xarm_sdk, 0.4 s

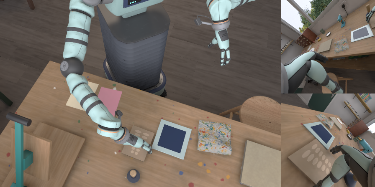R 659 -278 14, 0 1 -100, 72 69 1, 81, tips 13 -19 98, 18 99 98, 4 100 98. L 500 155 205, 0 0 -100, -100 0 0, 81, tips 13 10 103, 18 -89 104, 3 -89 105. Camera 888 -377 968, -41 20 -89, 42 91 1
right.set_servo_cartesian([659.3, -278.1, 14.5, 179.5, -0.3, 133.8])
right.set_gripper_position(850)
right.move_thumb(13.1, -19.1, 98.3)
right.move_index(17.7, 98.8, 98.2)
right.move_middle(3.6, 100.3, 98.3)
left.set_servo_cartesian([500.3, 154.9, 205.1, 179.9, 0.1, -89.9])
left.set_gripper_position(850)
left.move_thumb(12.7, 10.2, 103.3)
left.move_index(17.8, -89.0, 104.3)
left.move_middle(3.4, -89.4, 105.3)

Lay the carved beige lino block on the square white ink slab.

right.set_servo_cartesian([660.1, -278.1, 6.2, 179.5, -0.2, 133.7])
right.move_thumb(13.0, -22.2, 96.6)
right.move_index(17.7, 100.1, 97.2)
right.move_middle(3.7, 101.0, 98.1)
left.set_servo_cartesian([500.1, 154.6, 205.3, 179.9, 0.0, -89.9])
